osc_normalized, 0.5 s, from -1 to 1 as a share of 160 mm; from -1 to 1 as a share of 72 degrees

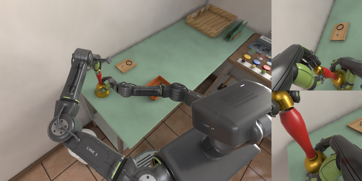R 644 139 61, 39 69 -61, 87 -49 1, 56, tips 15 9 125, 24 78 125, 6 82 125, -10 42 56, -22 42 51. L 640 140 216, 1 0 -100, -84 54 -1, 25, tips 17 -28 124, 22 -67 125, 4 -69 126, -13 -63 121, -28 -64 109. Base. Camera 56 287 855, 47 -34 -82, -51 -86 7

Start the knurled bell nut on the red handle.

[0.000, -0.002, 0.000, 0.000, 0.000, 0.000, 0.15, 0.000, 0.000, 0.000, 0.000, 0.000, 0.000, 0.000, 0.000, 0.000, 0.000, 0.000, 0.000, 0.000, 0.000, 0.000, 0.016, -0.014, -0.005, -0.002, 0.005, 0.766, 0.45, -0.012, 0.013, 0.000, 0.001, -0.007, 0.000, -0.001, 0.006, 0.000, 0.000, -0.031, 0.000, 0.000, -0.041, 0.000, 0.000, 0.000, 0.000]
